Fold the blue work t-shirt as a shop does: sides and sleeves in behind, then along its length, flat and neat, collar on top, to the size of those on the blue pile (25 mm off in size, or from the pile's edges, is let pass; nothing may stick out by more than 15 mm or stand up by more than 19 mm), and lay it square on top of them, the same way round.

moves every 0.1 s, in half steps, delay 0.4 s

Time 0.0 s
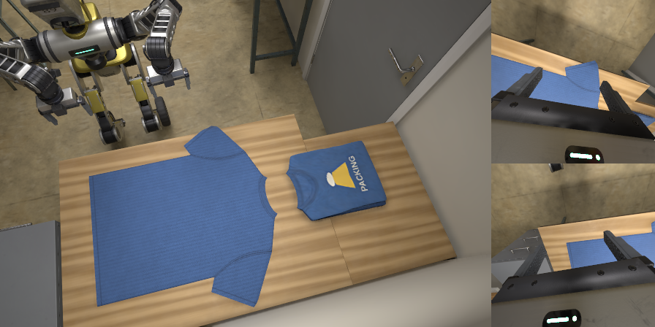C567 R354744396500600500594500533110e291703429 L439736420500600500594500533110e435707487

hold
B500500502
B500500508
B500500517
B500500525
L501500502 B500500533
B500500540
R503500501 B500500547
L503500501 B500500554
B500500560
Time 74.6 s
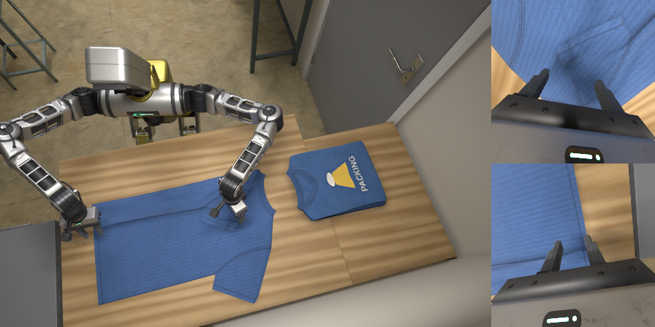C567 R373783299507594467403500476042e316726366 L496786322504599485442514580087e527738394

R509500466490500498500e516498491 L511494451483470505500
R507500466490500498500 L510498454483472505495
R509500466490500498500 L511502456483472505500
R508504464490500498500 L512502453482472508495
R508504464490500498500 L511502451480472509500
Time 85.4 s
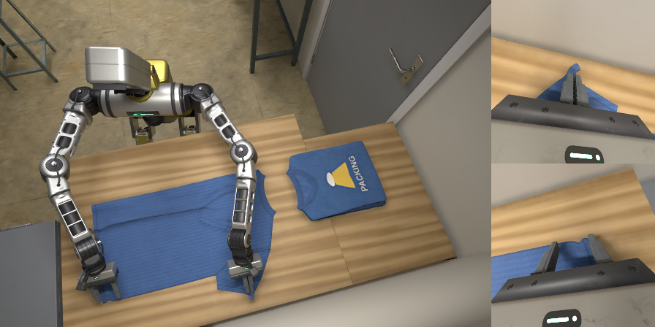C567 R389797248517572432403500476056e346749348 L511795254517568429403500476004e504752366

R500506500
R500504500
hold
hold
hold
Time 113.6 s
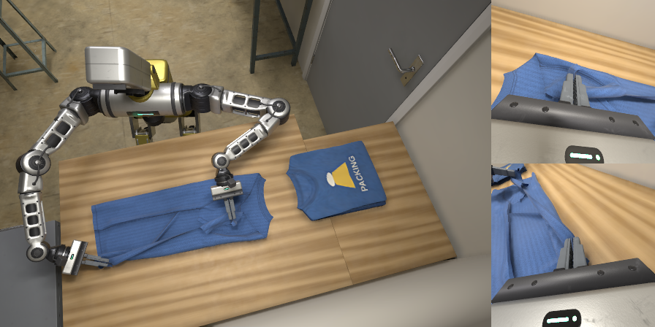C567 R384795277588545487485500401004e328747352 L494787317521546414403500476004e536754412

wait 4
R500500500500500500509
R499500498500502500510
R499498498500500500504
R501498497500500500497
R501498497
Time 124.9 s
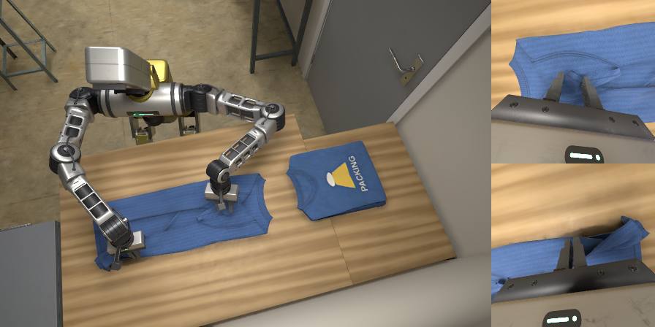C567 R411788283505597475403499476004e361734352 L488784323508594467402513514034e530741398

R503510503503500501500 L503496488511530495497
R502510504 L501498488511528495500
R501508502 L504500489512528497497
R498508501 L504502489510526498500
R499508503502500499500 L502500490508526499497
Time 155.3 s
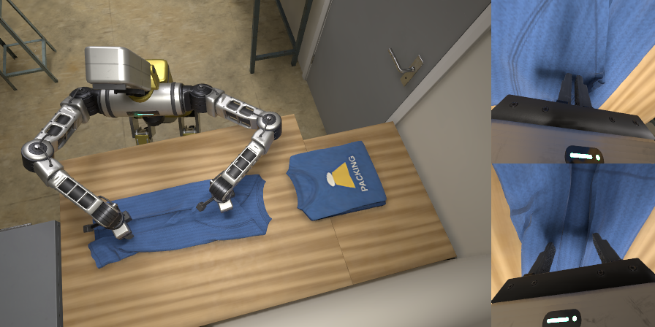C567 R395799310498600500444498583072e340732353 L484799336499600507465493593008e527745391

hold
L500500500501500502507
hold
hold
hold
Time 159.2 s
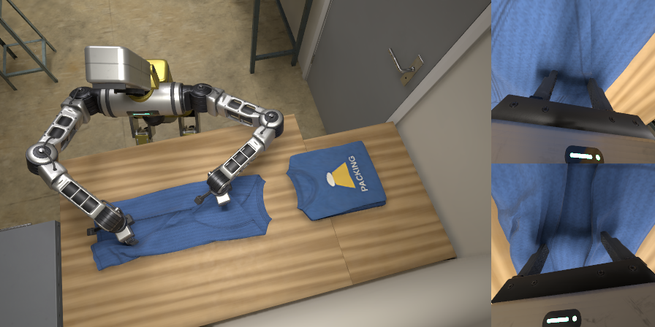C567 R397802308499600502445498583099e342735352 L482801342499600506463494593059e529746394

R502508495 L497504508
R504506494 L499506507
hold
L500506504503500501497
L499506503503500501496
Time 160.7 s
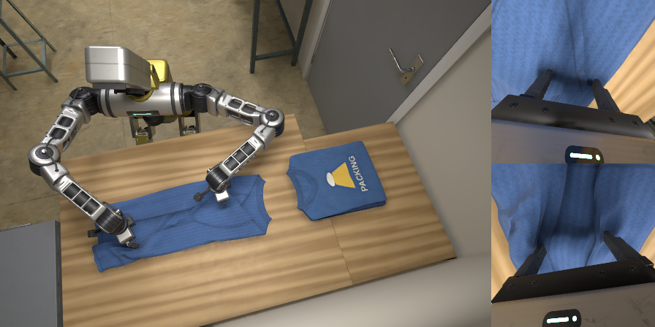C567 R398802306499600502445498583110e344735351 L481800345498600507463493593076e530746395

R500478500500496500500 L499480498
R498476501497496499500 L502478499497502499500
R499476503497496499500 L502478499497502499500
R497476503497494499500 L501476497497502499500
R495474504497490499496 L502476495497502499500
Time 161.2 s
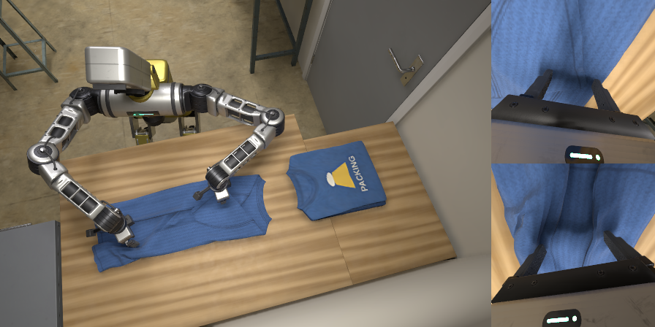C567 R398797306499600501443498582110e344733352 L481796345498600505464494593076e530745395

R490474507496488500500 L504474494497502497500
R487476510494484501495 L508474492498502495500
R483476512493480499500 L509474490498504495500
R479474516493476499494 L510474487497504493497
R476474519491472500500 L513474485499504492500
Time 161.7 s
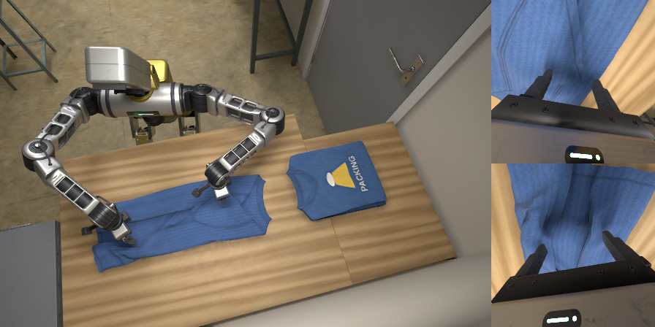C567 R396790307500600498437502578106e341730354 L482790344500600502466498594076e529743396

R474476520489470500493 L514474483500506491500
R469480520487470501500 L514474483500506489500
R469480520487468501493 L514476483498504490500
R470480522487468501500 L514478483498504490500
R470482522488468503494 L514480483500506489497
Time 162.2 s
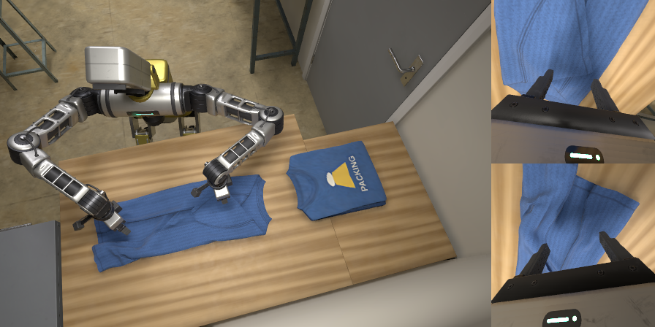C567 R391784311502600491422507562088e333726357 L484783340506600501469501595073e528741394

R470484522489470505500 L514480483500506489500
R473486518491474504495 L515482485500504489500e489482494
R477488517491476504500 L511484486499504492500e489480496
R480490515491478504500 L509486490499502494500e492484497
R489494509 L506492493500502496500e495490498
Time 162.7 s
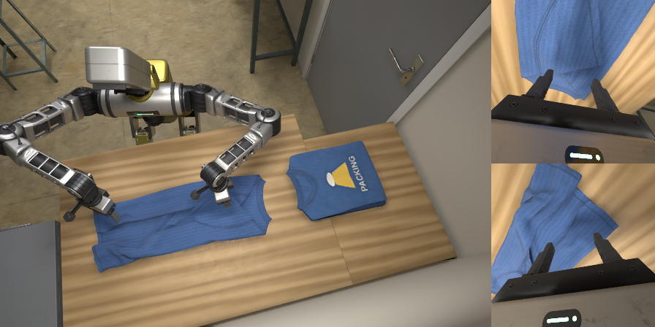C567 R382778318505598479406512533075e317724366 L489776335516599500475505597073e525737390

hold
R500502500500500500500
R500500500
hold
hold
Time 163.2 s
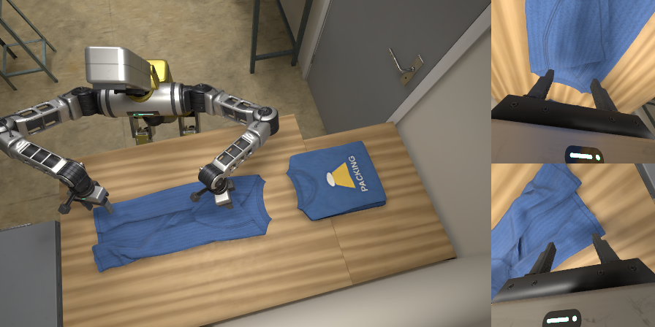C567 R378776321506596474402511518070e311725370 L491773333522598499477506597070e523734389

hold
R504500498 B500500498
R505500498500498500500 L497500497 B500500495
R506500499 L493500494500502500500 B500500491
R508500499500498500500 L491500493 B500500488
R512500497500496500500 L491500493500502500500 B500500486
R515502495 L491500493500502500500 B500500485
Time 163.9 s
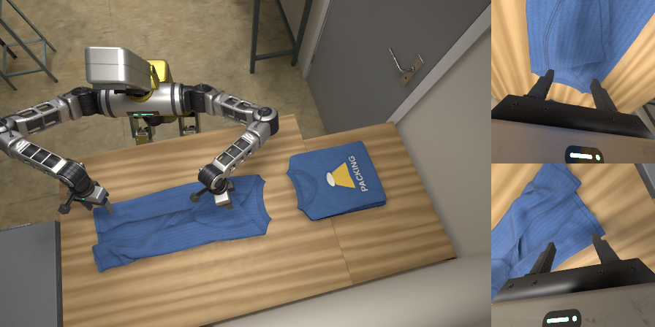C567 R378776321506596473402511518070e311725370 L490773332522598499478506597070e522734389

R519502494500496500500 L493500494500502500500 B500500485
R522500495500494500500 B500500485
R522500495500494500500 L500502500 B500500486
R519500494500496500500e516492493 L501502502 B500500488
R519500494500496500500 L504500505 B500500491
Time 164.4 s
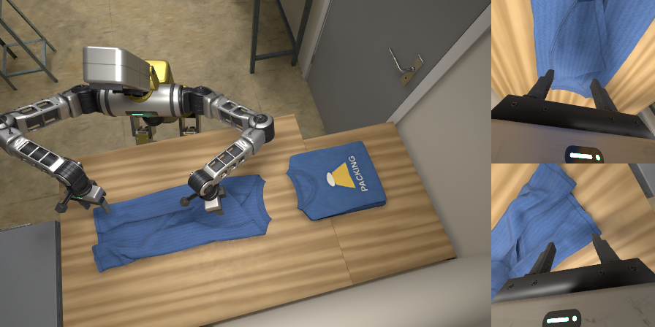C567 R375776321505596473403511520070e310724373 L483773327521598497484506599070e519733382

R517498495500496500500 L509500505500498500500 B500500495
R514500498500496500500 L511500506
R512500497500496500500 L511500506500498500500
R508500499 L509500505500498500500
R504500498 L503500503
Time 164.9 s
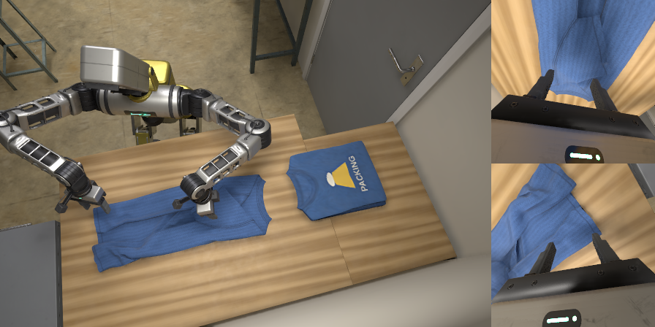C567 R376776321505596473403511520070e312723375 L478773324521598497489506599070e516733377

R502500499
R502500499 L503500501
hold
hold
hold
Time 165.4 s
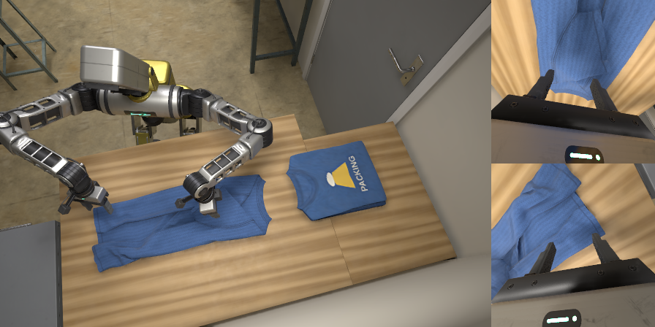C567 R378776321506596474402511518070e314723374 L480774325521598497487506599070e517734378

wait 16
R504500498 B500500498
R505500496 L497500497 B499500495
R507500495500498500500 L493500494500502500500 B498500492
R507500495 L489500496 B498500489
R512500493500496500500 L489500496500502500500 B498500487
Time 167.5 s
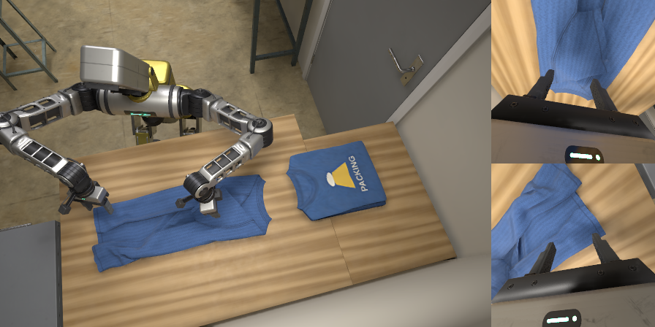C567 R378776321506596474402511518070e314723373 L480774325521598497487506599070e517734378

R515500489500496500500 L489500494500504500500 B497500484
R519500488500496500500 L491500493 B496500482
R523500488500494500500 L491500495500502500500 B496500480
R526500484500492500500 L494500496 B496500479
R528500484500492500500 L494500496500502500500 B496500478
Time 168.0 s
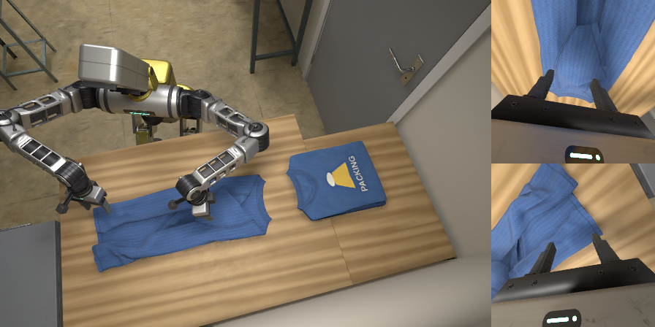C567 R376776321505596474402511519070e314723376 L474774322521598496492506600070e514733374

R530500483500492500500 L495500498 B496500478
R531500482500492500500 B495500478
R534500483499492498500 B495500478
R534500483497492499500 B496500479
R532500484498492501500 B497500480
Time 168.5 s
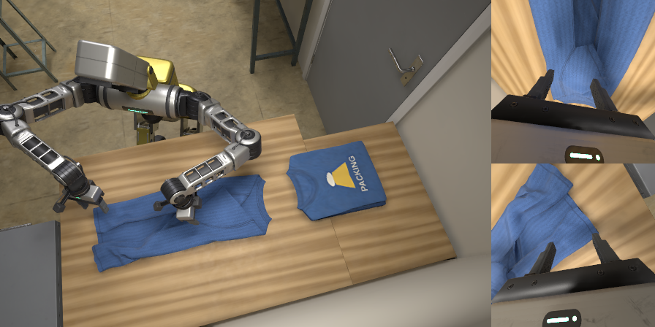C567 R373776322505596474403510521070e315724382 L461773318521598493504506600070e506733366

R532500484500492500500 L504502500 B497500482
R530500485500494500500 L507500501500498500500 B497500484
R527500486500494500500 L508500503 B497500486
R524500490500494500500 L508500503500498500500 B497500489
R522500490500494500500 L511500504500498500500 B498500492
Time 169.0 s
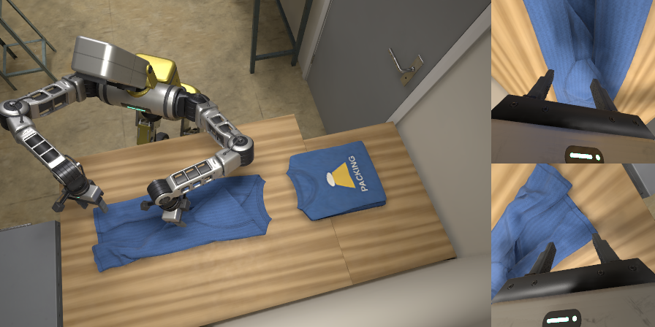C567 R373776322505596473403511521070e318725386 L453774317520598492511506599070e501733361

R519500494 L512500503500498500500 B499500495
R515500495500496500500 L512500503500498500500
R512500497 L511500504500498500500
R507500497 L508500503500498500500
R504500498 L505500502500498500500
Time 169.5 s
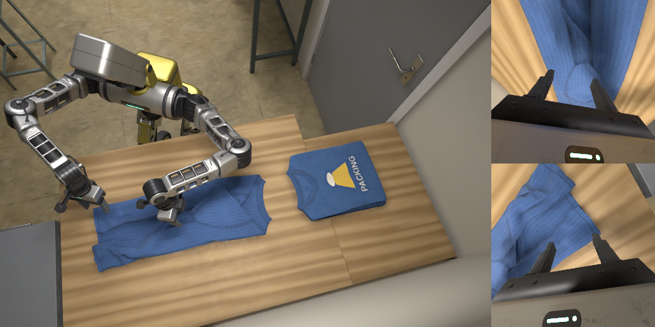C567 R375776321505596474403510520070e323726388 L450774317520598492513506599070e500734359

R502500499500498500500
hold
hold
R498502501497498499500 L487500490496492502500
R496504502496496500500 L475500483493484503500
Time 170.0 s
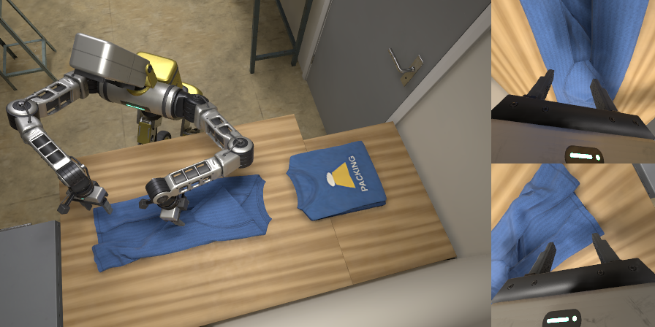C567 R377776321505596474402511518070e324726387 L452774318520598492511506599070e501734360

R492506501493494499500 L466500478488480503500
R494506501493494499500 L465502476486480504500
R494508501493494499500 L462502473487478506500
R494508501493492499500 L459502472487476506500
R492508501493492499500 L457500471487474506500
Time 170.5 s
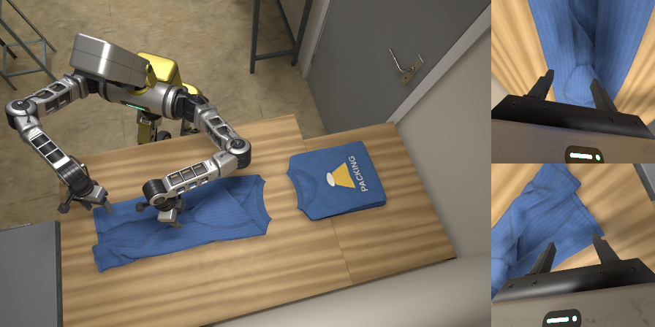C567 R377776321506596472402511516070e323726387 L449774315519598490504510599070e499734359

R492506501491492500500 L454502470486474508500
R492508501491492500500 L453502468484472509500
R492508501490492498500 L453502468484472509500
R492510501490492498500 L451504469484470509500
R492510501491492500500 L451504467484470509500
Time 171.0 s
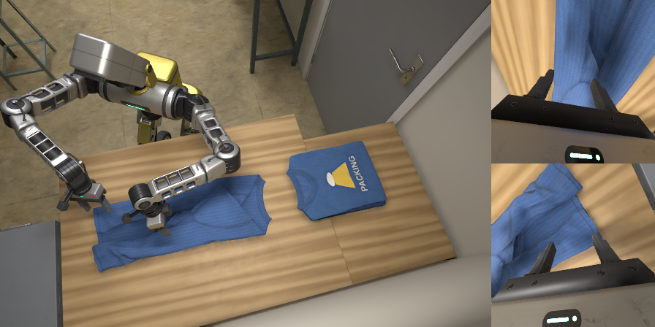C567 R375778321510593465401513508070e318727389 L438774308518597482480521596070e490732354

R494510501491492500500 L451504467483470512500
R492510501491492500500 L451504467483470512500
R492510501491492500500 L450506470486470513500
R491510500489492500500 L450506471486470513500
R494510501490492502500 L453506472486470513500
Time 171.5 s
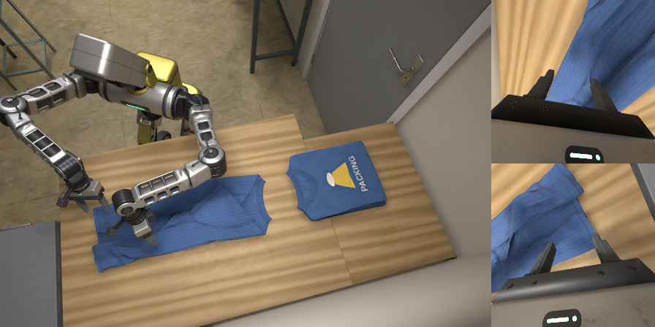C567 R373781321514589457401515498070e311729393 L423775298516595472450532580070e477731349

R496510500492492501500 L454508474485470511500e453498497
R496510500494494501500 L455508476485470511500
R494510501492494501500 L454506481486472513500
R496510500492494501500 L458508483488472512500
R495510498494496501500 L460508483488472512500
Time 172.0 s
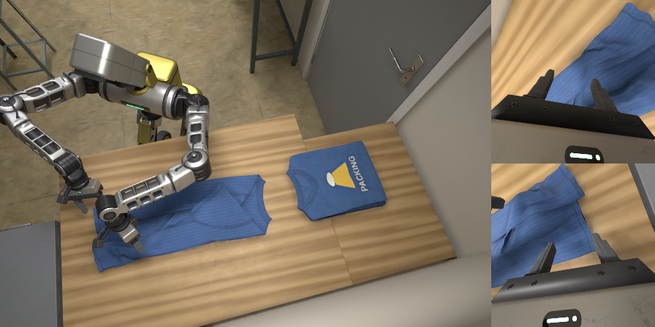C567 R371784322516586451401513490070e307731395 L411777291514592465428534560070e466732347

R495510498494496501500 L461510485490474511500
R497510499495494502500 L461512485489476509500
R497508499495494502500 L463514486489476509500
R495508498494496501500 L464514487490476511500
R495508498494498501500 L466514487490478511500
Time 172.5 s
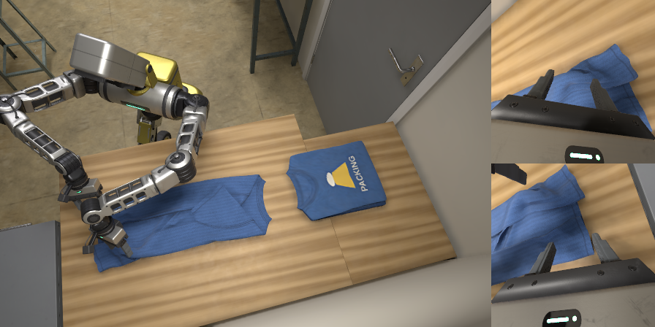C567 R369787321519582446402512484070e304734397 L398779285515589457410530531070e451734346

R497508499495496502500 L467516488490480511500
R499508498496496502500 L469516489491480510500
R497508499496498502500 L472514490491480510500
R497508499496498502500 L474516492491482510500
R499508498496496502500 L477518493492484508500
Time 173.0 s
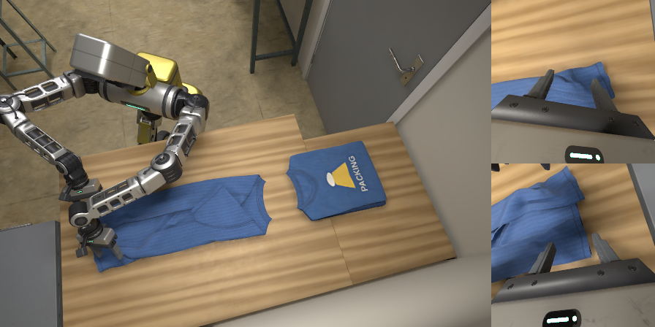C567 R368789321519579442403509480070e302735397 L389783282517587453403524510070e441737347

R499506498 L479516492492486508500
R497506497496498502500 L480516494492486508500
R498504496 L484514494494486507500
R499504498 L485514496496488506500
R499504498498498501500 L486514497496490506500
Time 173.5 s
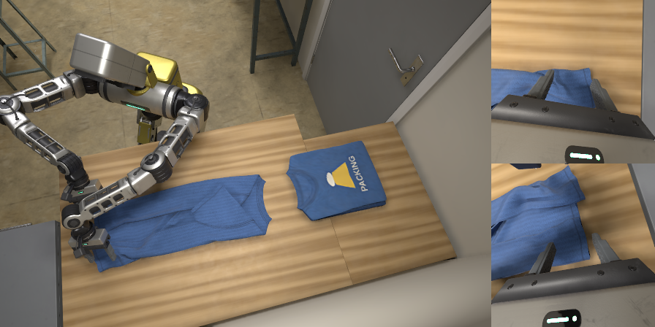C567 R368791320520578441403507476070e301736398 L382787279518584449402515491070e432741349

R499506498 L486512497496492506500
L489512496496492506500
R501502497 L492510497497492503500
R502502499 L495506498499496503500
hold
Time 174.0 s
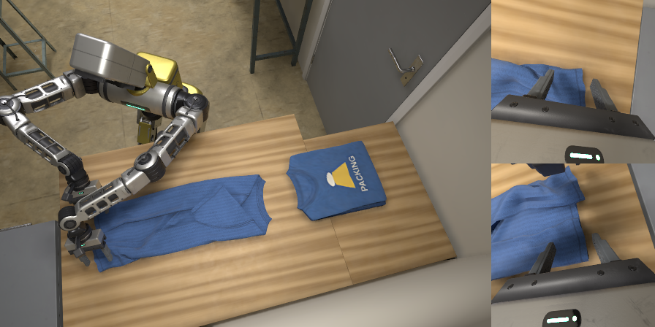C567 R368792320520577439403505475070e301737398 L377791278518583447403508478070e424746351

hold
hold
R497506499 L500504500
R497512499e500498500 L500510500
R497516499498500501500 L500518500
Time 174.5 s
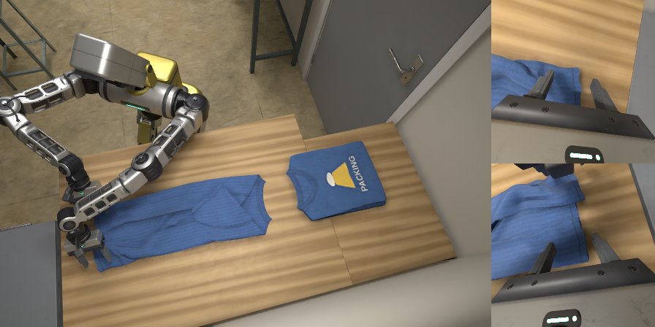C567 R368793320520577439403505475070e301738397 L376793277518583447403505475070e422748352

R498516501 L503520501
R498520501 L503520501
R497520499 L502518499
R497518499 L500518500
R497514499 L500514500
hold
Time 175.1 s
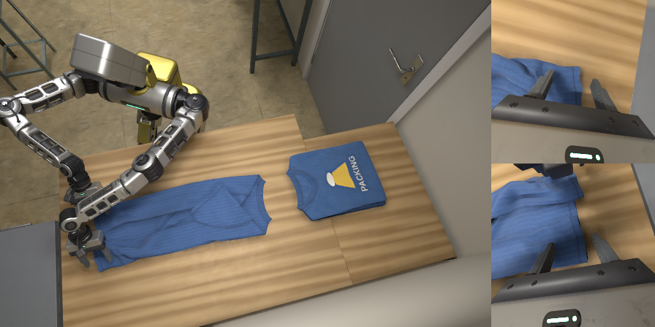C567 R367796320520576439403505475070e301738397 L376796277518583447403505475070e423749351

L500502500
hold
hold
R500502500
R500504500 L500504500497498499500
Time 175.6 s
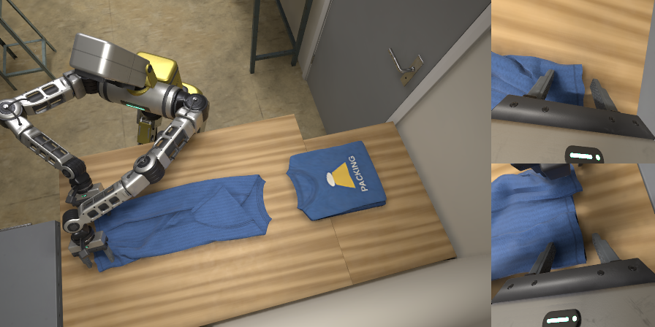C567 R367800319520576439403505475070e301741397 L376800277518583447403505475070e423751351

R500508500
R500508500 L501504502500500500500
R500508500 L500502500
R499510498 L500504500
hold
L501506497
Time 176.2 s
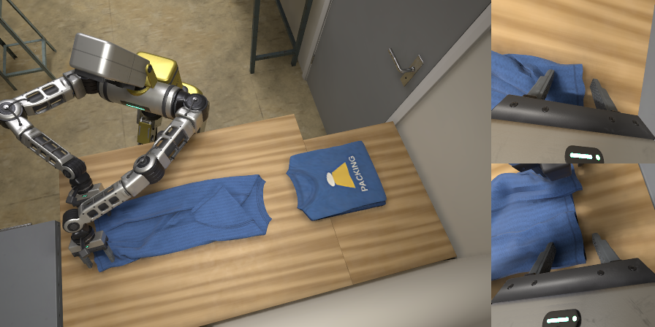C567 R367801319520576438403505475070e301741396 L377801278519582446403505474070e423751351

L499506498
hold
hold
hold
R499508498 L500508500
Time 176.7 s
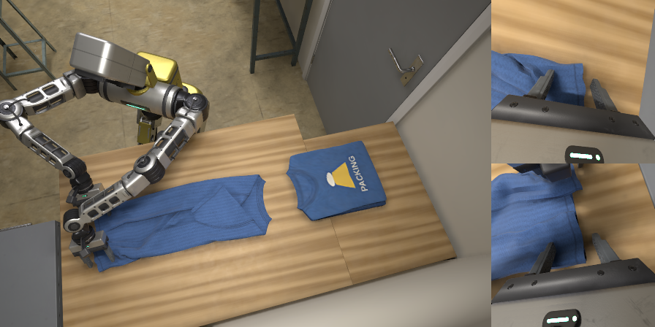C567 R367801319520576438403505475070e301741396 L377801278519582446403505474070e423751351

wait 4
R502510499500500500495 L502510499502500499495
L503510501
R504508500503500501495 L507510501502500499495
R507510501 L507510501
R507510501501500502495 L507508501503500501494
